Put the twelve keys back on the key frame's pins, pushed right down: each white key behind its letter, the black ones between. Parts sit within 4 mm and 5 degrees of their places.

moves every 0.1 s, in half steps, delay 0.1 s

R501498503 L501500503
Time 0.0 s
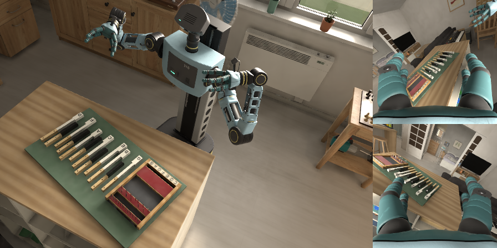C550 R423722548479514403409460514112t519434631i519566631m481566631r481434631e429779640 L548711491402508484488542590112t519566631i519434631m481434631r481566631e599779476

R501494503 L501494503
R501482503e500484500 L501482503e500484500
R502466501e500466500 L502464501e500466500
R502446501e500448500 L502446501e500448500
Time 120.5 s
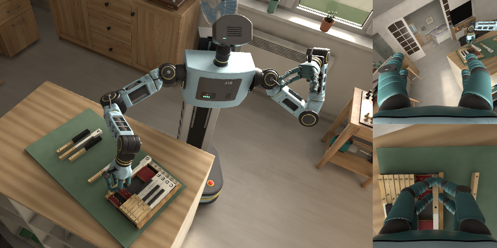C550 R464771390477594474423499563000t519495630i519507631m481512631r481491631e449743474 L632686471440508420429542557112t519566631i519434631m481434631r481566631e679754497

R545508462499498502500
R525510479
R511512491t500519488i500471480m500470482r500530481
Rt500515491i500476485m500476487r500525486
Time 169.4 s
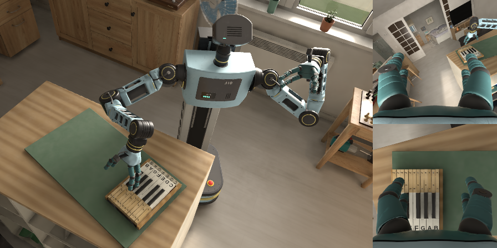C550 R470757398469587461422500563112t519434631i519566631m481566631r481434631e448743476 L632686472440508420429542557112t519566631i519434631m481434631r481566631e680754496

R589444536478500516500e511462472
R568456530483500514500e515472471
R548468521489500509500e517482474
R529482513
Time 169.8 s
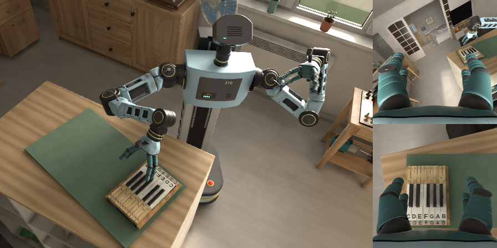C550 R484749403461578452422500563112t519434631i519566631m481566631r481434631e449737472 L632686471440508420429542557112t519566631i519434631m481434631r481566631e679754496

hold
hold
hold
R499498502
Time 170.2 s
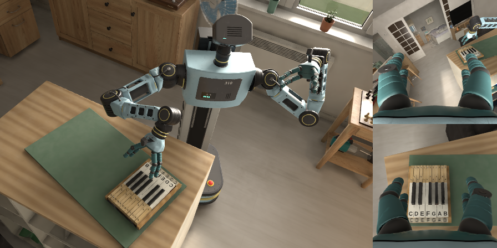C550 R486747404460577450422500563112t519434631i519566631m481566631r481434631e450736470 L632686471440508420429542557112t519566631i519434631m481434631r481566631e680754496

hold
hold
hold
hold
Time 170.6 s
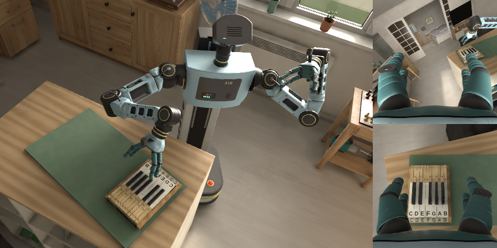C550 R486747404460577450422500563112t519434631i519566631m481566631r481434631e451736470 L632686471440508420429542557112t519566631i519434631m481434631r481566631e680754496

hold
hold
